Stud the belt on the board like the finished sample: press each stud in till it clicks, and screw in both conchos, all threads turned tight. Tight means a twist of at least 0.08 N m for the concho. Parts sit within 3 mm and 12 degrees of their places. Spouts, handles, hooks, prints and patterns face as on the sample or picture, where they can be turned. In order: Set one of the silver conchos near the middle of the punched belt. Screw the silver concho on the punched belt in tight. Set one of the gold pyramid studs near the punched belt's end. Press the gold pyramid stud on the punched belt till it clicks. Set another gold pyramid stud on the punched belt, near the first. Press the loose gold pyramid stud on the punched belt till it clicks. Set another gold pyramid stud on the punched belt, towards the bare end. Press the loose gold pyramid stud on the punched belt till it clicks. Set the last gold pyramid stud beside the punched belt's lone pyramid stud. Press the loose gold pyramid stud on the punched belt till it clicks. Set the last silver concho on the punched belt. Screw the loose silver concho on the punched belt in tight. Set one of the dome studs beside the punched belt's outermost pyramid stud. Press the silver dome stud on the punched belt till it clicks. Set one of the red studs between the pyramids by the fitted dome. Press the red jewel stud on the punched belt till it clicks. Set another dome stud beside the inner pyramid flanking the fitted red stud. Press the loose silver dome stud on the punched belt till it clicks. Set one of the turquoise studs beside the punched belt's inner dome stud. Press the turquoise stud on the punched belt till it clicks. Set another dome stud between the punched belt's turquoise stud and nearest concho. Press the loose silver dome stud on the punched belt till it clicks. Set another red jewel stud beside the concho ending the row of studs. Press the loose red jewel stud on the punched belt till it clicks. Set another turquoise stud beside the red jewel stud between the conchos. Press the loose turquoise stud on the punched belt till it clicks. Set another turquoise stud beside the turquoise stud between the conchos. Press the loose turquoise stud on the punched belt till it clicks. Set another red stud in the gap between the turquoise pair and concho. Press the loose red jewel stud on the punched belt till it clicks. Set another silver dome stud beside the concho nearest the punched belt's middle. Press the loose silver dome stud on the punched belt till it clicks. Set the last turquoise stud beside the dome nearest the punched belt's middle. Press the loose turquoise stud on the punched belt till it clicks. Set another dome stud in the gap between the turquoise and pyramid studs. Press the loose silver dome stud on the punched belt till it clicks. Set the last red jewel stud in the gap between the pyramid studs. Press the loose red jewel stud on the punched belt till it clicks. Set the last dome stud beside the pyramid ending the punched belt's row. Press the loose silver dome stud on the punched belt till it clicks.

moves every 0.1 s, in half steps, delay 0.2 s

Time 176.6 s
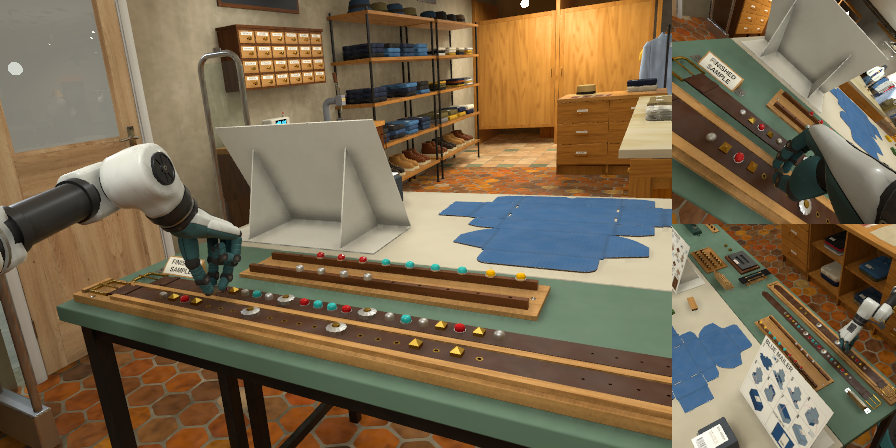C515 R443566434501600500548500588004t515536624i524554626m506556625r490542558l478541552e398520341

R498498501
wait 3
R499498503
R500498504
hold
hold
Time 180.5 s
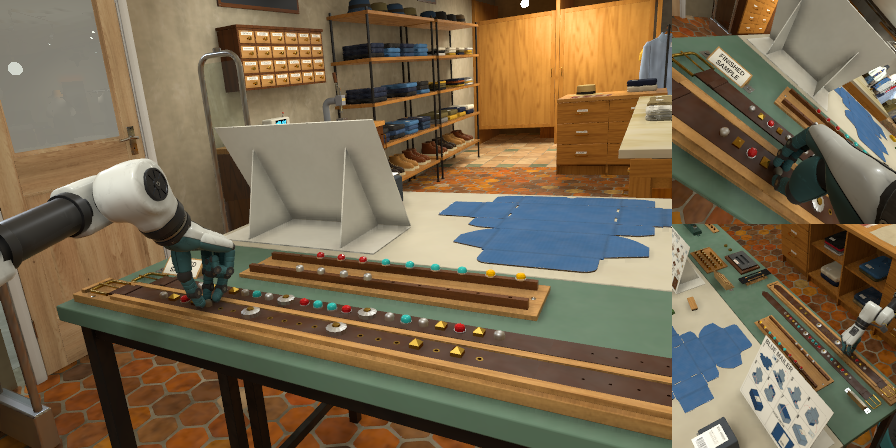C515 R440570435500600500548500588012t515532624i524558626m506560625r490542558l478541552e394523341

Rt500506500i499494499m500495500r500500501l500500501
R498500501t500505500m500496500
R499502503t500504499i499497500m500497499
R499506503t501512496i498493498m500494497r500501498l500500498
R499510503t502518492i498490496m499491495r500500497l501500497
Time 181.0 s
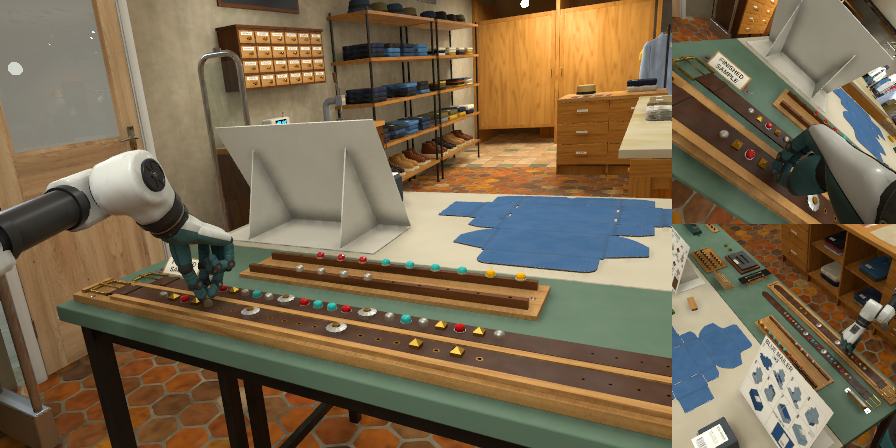C515 R440568434501600500547500588000t515541625i524551626m506552626r490540566l479539560e396521340

R496514502t501510497i499495498m500495498r500500497l501501497
R496518500t500503499i500499499m500499500r500500497l501501497
R496524497t501509497i498496498m500497499r500500497
R496532497499500503500t502518493i497492497m500494498r500500497l500500498
R496538497t502520491i497491496m500494497r500500497l500500498
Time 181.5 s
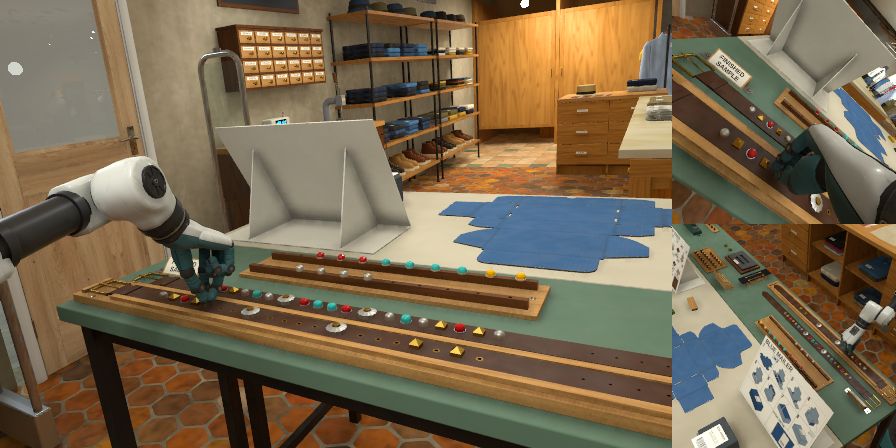C515 R440570435501600500547499588000t515542624i524550625m506548623r490540563l479540556e394523341

R496538497t502519492l500501498
Ri498491496r500501497l500501498
Rl500501498
Ri497490496
hold
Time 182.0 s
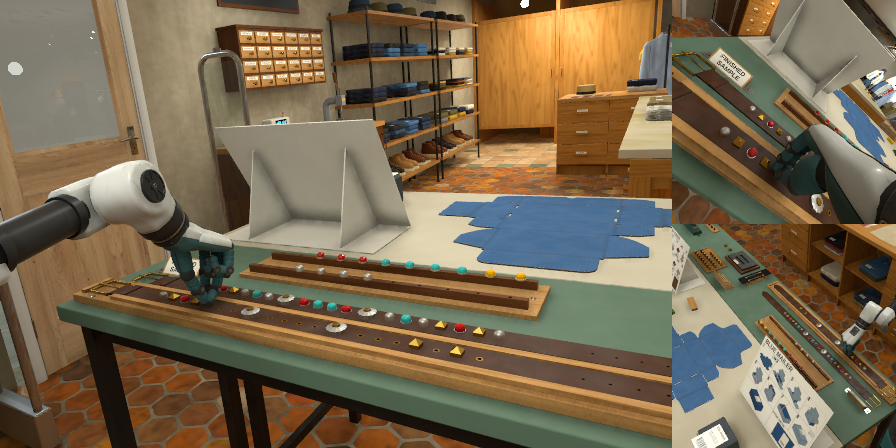C515 R440570435502600501547498588000t516543624i523550625m507547622r490541558l478541553e393525342

R494520496t501517493i498491497m499496499r500501500
R496492495t501508497i500498499m500502501r500500502l501499503
R496472497t500491500i501510500m500512502r500499506
R496460500t499486501i501515501m500516502l501498506
R494464501i500513500m500513502l500499505
